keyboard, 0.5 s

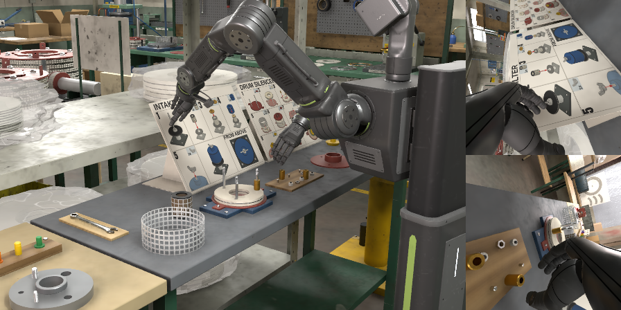R 164 539 1809, -41 90 16, -36 0 -93, 35, tips 12 15 105, 17 63 106, 3 63 105, -10 64 102, -23 66 92. L -161 383 1681, -54 83 14, -25 0 -97, 56, tips 13 -5 104, 18 -74 106, 3 -74 105, -10 -74 102, -23 -76 92. Base. Camera 614, 0 28 96, 100 -1 0

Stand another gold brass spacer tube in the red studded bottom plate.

R> f28 s1
